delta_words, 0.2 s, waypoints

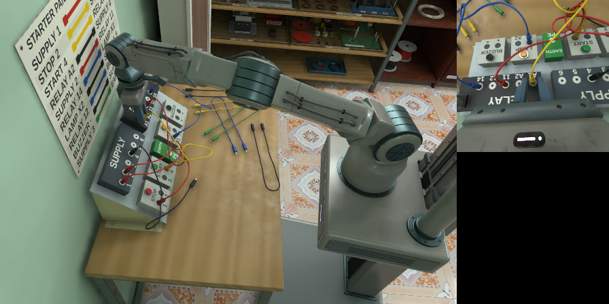R -212 739 739, 7 100 1, -6 1 -100, 21. Base. Camera 1692, 4 77 64, 100 -6 0

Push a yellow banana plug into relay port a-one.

R right 25 up 18 near 1 tipaway 0 B500500500
